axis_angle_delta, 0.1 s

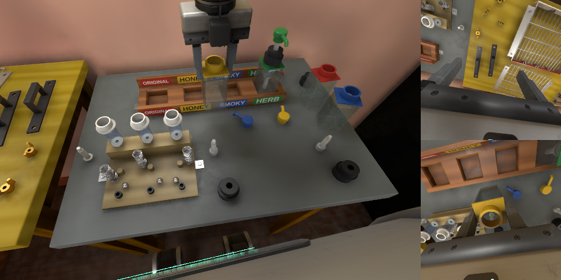R 447 -90 956, -1 0 -100, -1 -100 0, 52. L 412 372 1106, 0 0 -100, 0 100 0, 110. Base. Head -11 56. Camera 110 -14 1210, 55 -11 -83, -20 -98 0

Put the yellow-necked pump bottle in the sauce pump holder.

right position: 4.5 2.3 -0.6; rotation: -0.06 -0.31 -0.95 1.6; gripper: 4.8
left rotation: -0.76 0.63 0.17 0.1
base: 0.0 0.0 0.0
